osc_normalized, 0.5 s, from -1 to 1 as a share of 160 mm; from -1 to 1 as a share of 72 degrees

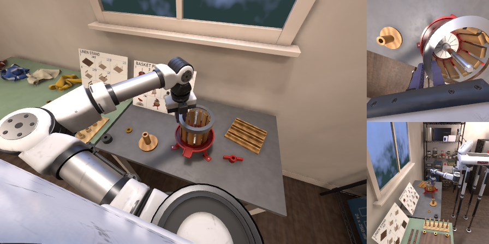R 603 164 248, 1 1 -100, 58 -82 0, 18. Base. Camera 243 25 692, 60 21 -77, 33 -94 0

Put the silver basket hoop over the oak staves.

[0.000, 0.002, -0.110, 0.002, -0.001, 0.001, 0.41, 0.000, 0.000, 0.000]
